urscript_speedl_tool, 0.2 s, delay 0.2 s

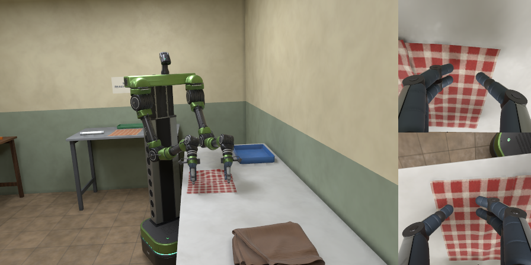R -62 652 1667, 1 100 -2, -2 2 100, 38, tips 0 -28 146, 12 27 147, -12 27 147. L 148 651 1663, 0 100 -2, 0 -2 -100, 38, tips 0 28 145, 12 -27 147, -12 -27 147. Base. Camera 709, -1 21 98, 100 4 0

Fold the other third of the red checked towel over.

speedl(in_tool([0.003, -0.057, 0.017, -0.02, 0.01, 0.03]), a=5) # right
rq_move(178) # right
set_thumb([0.000, 0.000, 0.000]) # right
set_index([0.000, 0.000, 0.000]) # right
set_middle([0.000, 0.000, 0.000]) # right
speedl(in_tool([0.001, 0.056, 0.020, 0.06, 0.02, 0.05]), a=5) # left
rq_move(178) # left
set_thumb([0.000, 0.000, 0.000]) # left
set_index([0.000, 0.000, 0.000]) # left
set_middle([0.000, 0.000, 0.000]) # left
set_base([0.000, 0.000, 0.00])
